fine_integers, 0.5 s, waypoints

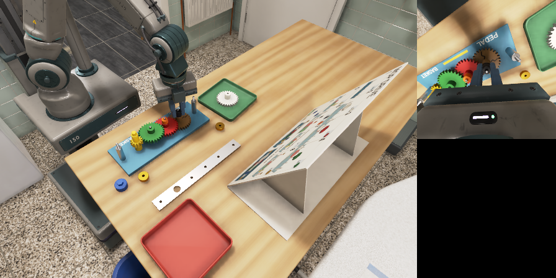R 452 173 59, 0 2 -100, 45 89 1, 16. Base. Camera 885 -177 617, -41 47 -78, 74 68 1
45165,17345,5932,-7208,-30507,-265,1581,0,0,0

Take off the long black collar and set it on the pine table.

45198,17408,8078,-7198,-30503,-216,42,-6,1,-1
